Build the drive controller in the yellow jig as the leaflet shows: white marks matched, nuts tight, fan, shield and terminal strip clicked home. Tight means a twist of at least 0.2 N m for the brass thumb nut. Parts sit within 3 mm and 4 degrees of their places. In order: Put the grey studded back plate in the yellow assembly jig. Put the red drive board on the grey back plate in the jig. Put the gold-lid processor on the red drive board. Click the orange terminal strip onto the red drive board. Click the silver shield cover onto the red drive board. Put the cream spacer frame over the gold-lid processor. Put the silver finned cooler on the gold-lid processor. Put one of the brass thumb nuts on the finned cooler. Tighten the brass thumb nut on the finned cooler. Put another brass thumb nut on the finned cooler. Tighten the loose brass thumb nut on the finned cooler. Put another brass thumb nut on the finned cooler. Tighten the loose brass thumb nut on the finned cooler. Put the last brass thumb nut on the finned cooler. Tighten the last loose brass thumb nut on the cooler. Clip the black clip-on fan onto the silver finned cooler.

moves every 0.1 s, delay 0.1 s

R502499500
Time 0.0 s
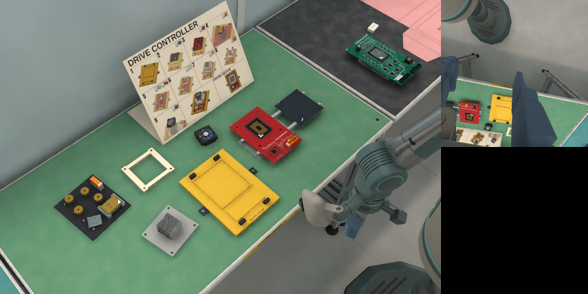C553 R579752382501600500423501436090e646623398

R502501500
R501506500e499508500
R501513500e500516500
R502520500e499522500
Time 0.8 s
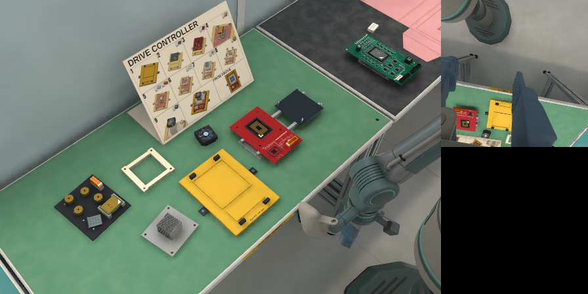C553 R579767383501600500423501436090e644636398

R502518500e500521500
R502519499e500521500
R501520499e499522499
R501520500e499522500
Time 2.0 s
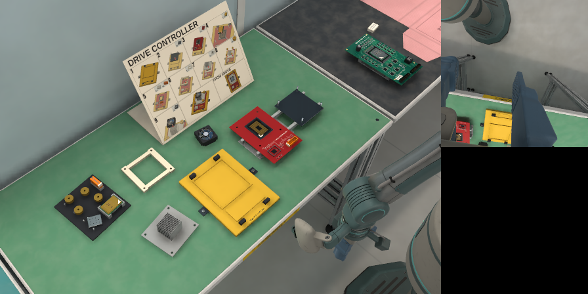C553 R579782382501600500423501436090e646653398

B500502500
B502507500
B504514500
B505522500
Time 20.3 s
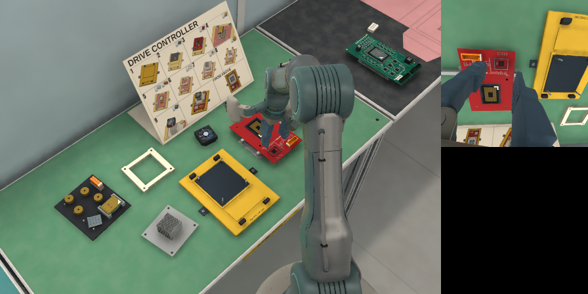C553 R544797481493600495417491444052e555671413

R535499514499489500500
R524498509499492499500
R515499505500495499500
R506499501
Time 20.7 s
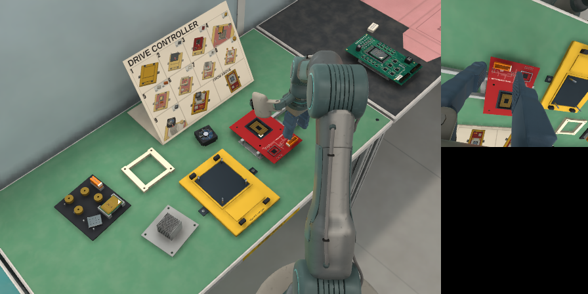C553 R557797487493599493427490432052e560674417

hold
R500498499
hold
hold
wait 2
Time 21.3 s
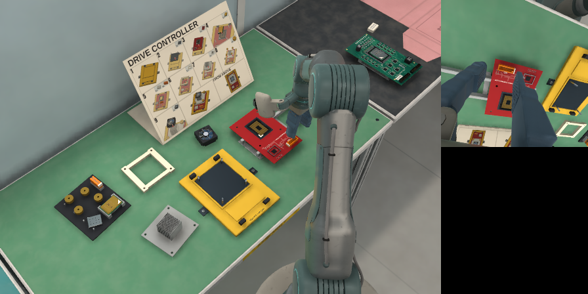C553 R558798487493600493427491432052e560674417

hold
hold
hold
R499499499
hold
hold
R500498498
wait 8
R497505497
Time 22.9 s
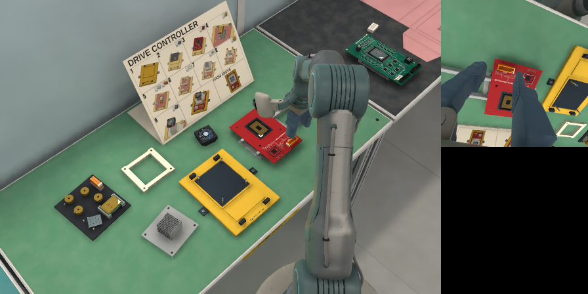C553 R558798487493600493427490432052e560674417

R494511496
R495517496
R497519496500499500500
R498520497
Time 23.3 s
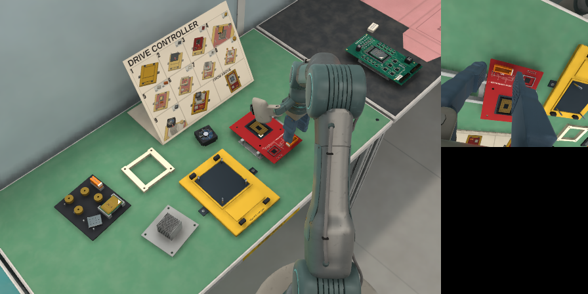C553 R556805486494600493428490432052e559677419

R499518499500500500500
R501513500
R502507500
R501502500
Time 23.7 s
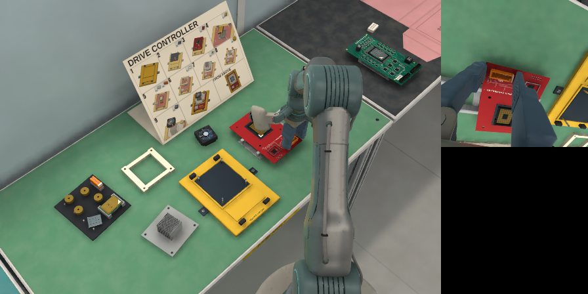C553 R557811486494600493428490431052e559680422

hold
hold
R500498499500500500460
R500498499500500500460
R500499498500500500460
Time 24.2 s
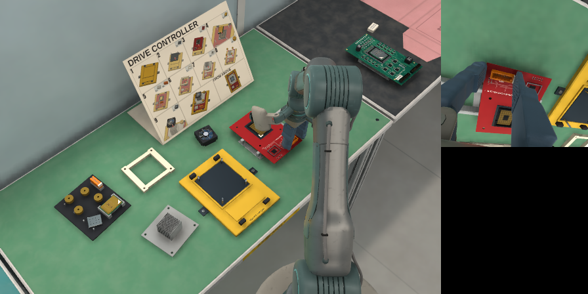C553 R557811486493600493428490432048e559680423

R500499498500500500460
R500499498500500500490
R500499499500500500490
R500499499500500500490
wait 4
R499491498
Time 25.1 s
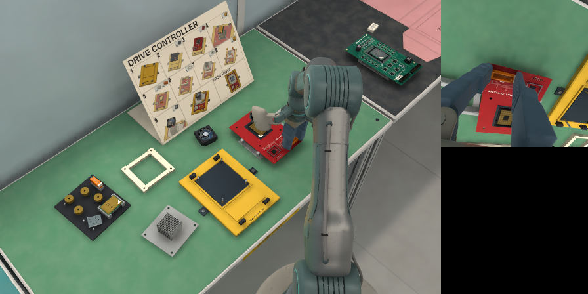C553 R557811486493599492428490431042e559680423

R498483496
R493479486
R486480475
R479487465
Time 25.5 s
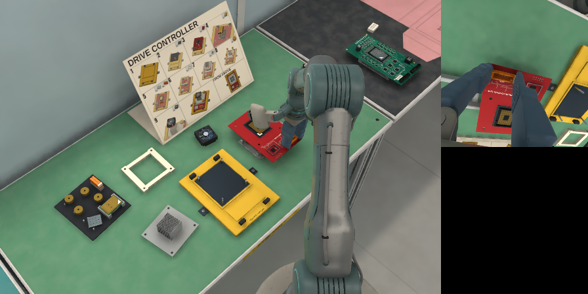C553 R554804481494600493428490432042e558674417

R476494458
R475498456
R475497456500500501500
R475497456
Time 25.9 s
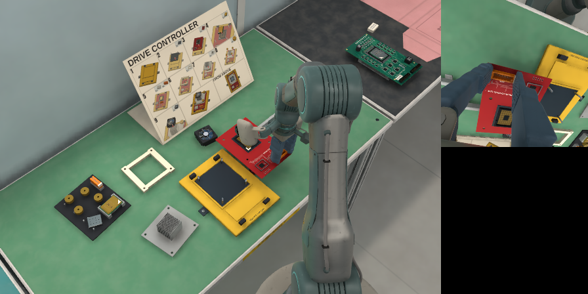C553 R543803463494600493428491431042e552666407

R475497456
R476498457
R477498458
R480498464
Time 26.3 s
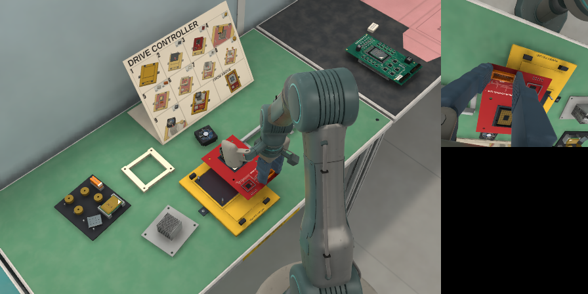C553 R533803445494600493428491432042e547660397

R483498471
R489500480
R493501488
R497500494
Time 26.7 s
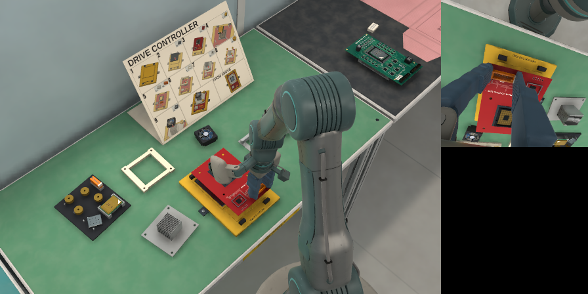C553 R528803436494600493428491432042e545658393

R499498498501500500500
R500498499
hold
hold
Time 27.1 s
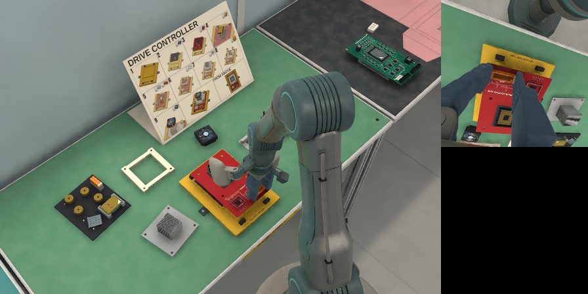C553 R527803435494600493428491431042e544657393

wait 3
R500502499
R500506499500500501500
R499507499
R500505499
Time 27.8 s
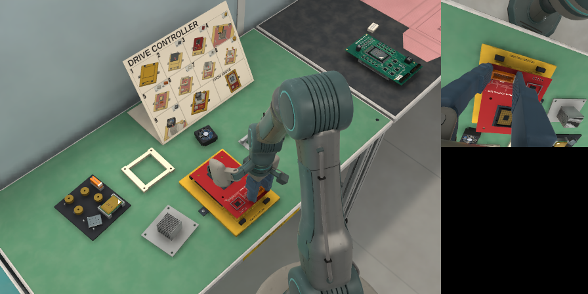C553 R527806435494600493428490432042e544659395

R500505499
R500506499
R500508499
R500509499
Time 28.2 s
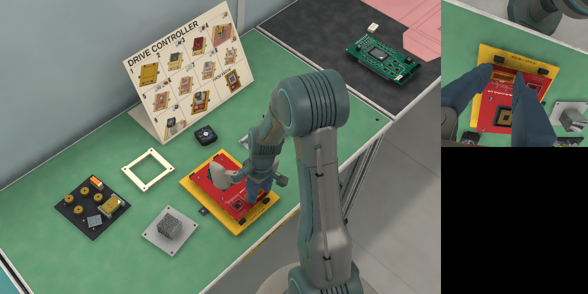C553 R527809435493600493428490431042e543660398

R500509499
R500508499
R499505499
hold
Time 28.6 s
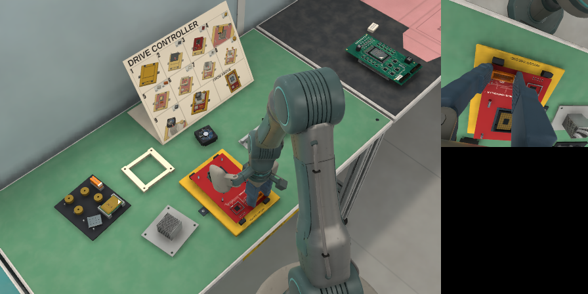C553 R527812435494600493428491432042e542662400

hold
R500501499500500500510
R500501499500500500506
hold
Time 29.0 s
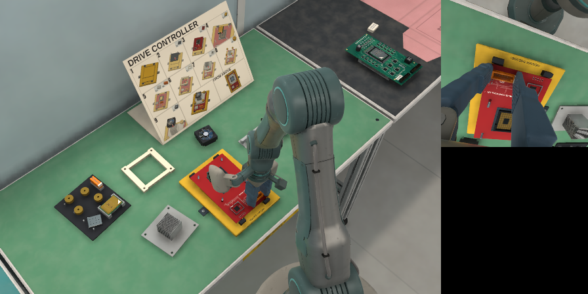C553 R527813435494600493428491431051e542663401

hold
R500499498
R499498497
R498498497
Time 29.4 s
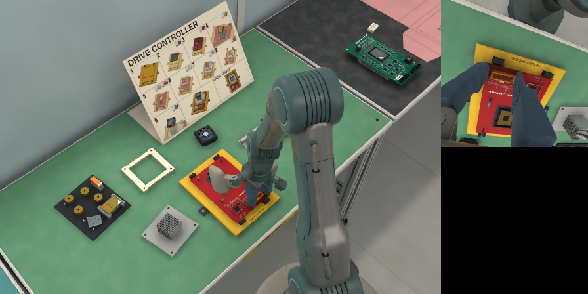C553 R527813435494600493428491431048e542662400

hold
hold
hold
R501490499
R499480499
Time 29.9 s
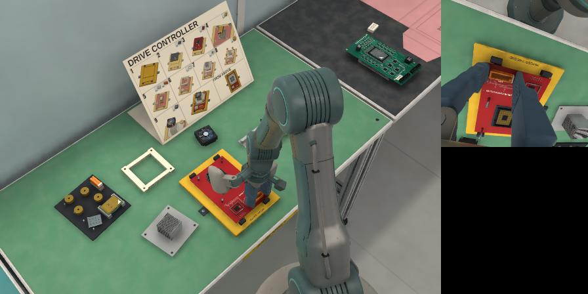C553 R527812435494600493428491431048e542662399

R493473498500503500500
R485472498499506501496
R469480499499512502500
R454491500498518503500
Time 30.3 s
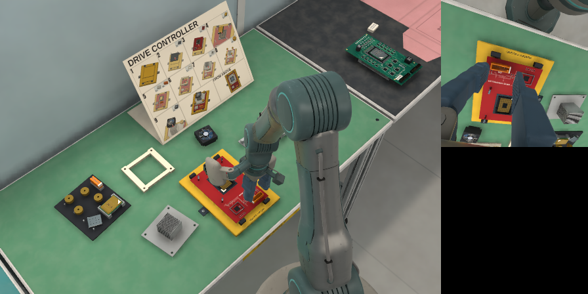C553 R522802435493599493423490437046e542657391

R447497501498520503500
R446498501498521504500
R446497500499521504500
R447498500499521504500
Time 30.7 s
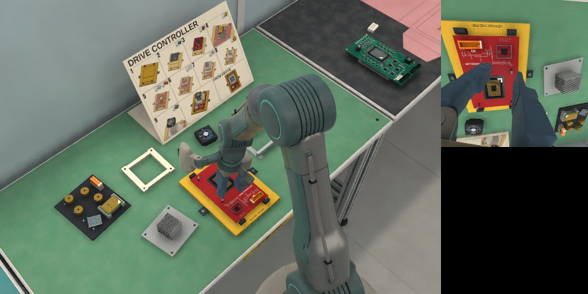C553 R500800436487599493408485463044e533659391

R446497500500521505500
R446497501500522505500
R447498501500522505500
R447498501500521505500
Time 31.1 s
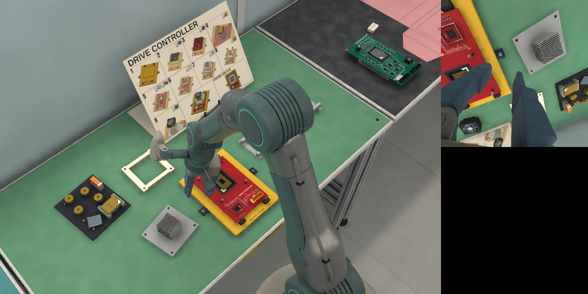C553 R477800436481598498402481494044e523662390

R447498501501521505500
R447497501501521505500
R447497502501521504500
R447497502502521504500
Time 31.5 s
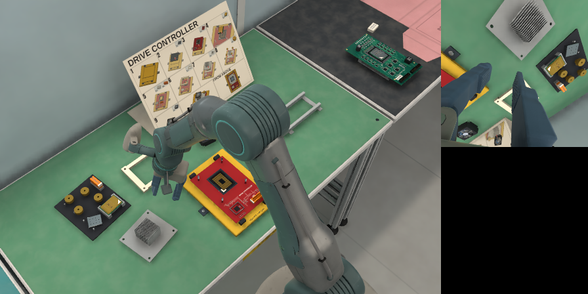C553 R454799437476597505406476524044e513666388

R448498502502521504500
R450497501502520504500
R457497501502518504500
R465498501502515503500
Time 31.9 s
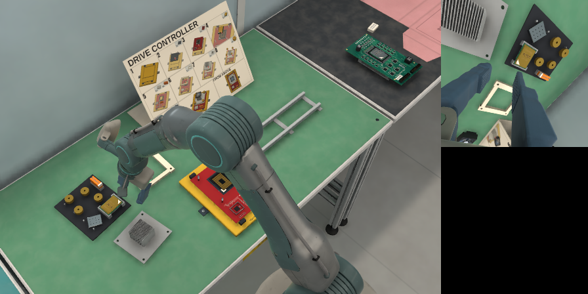C553 R432799438475596515419471551044e502672386

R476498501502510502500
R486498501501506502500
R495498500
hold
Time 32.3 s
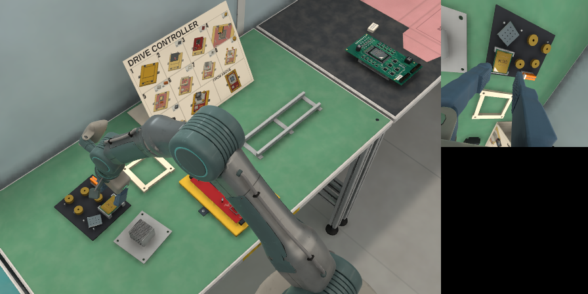C553 R423799438476595520427468561044e498674385

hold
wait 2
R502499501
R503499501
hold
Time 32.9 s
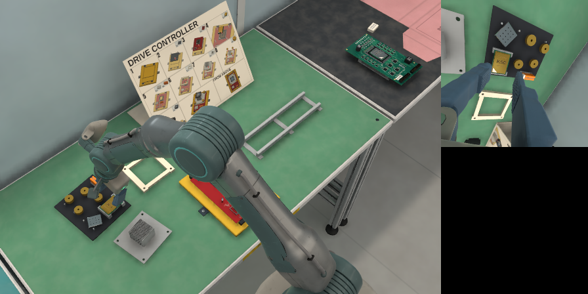C553 R423799439475595520427468561044e498674385

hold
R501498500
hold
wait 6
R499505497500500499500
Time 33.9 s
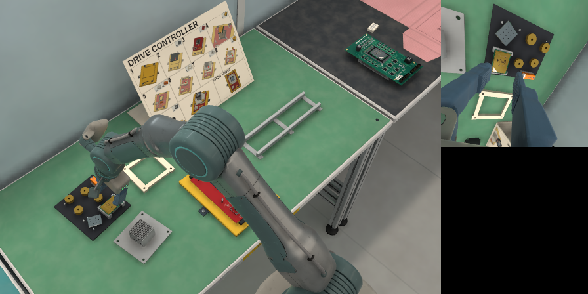C553 R423799439475595520427468561044e498674385

R498511495
R497517495
R499519497499500500500
R500520498
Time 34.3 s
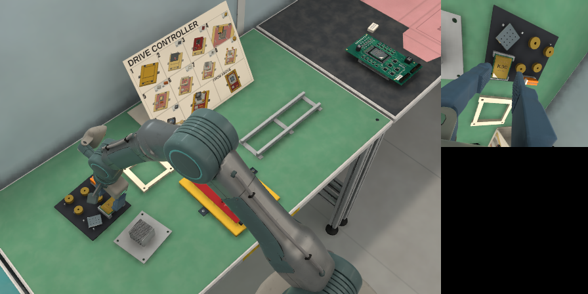C553 R422806437477595520427469561044e495678387

R501518499
R502513499
R503508499
hold
